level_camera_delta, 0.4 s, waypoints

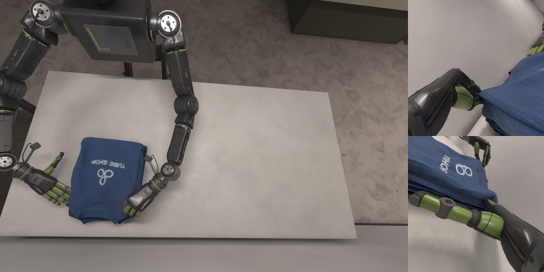R -537 937 53, 22 96 -15, 81 -27 -52, 96, tips 123 3 33, 27 144 97, 3 154 101, -18 145 97, -40 121 88. L -220 825 -39, -52 70 -49, 51 71 48, 2, tips 15 -34 125, 22 -51 126, 4 -52 127, -12 -47 122, -27 -49 109. Base. Camera 1740, 9 95 31, 100 -10 0

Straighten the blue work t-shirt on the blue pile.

R500500500501499500500t500499500i500499501m501498502r500500500l500501498 L486501501500500499498t501486496i499508497m501505497r500500500l499500500 B500500500
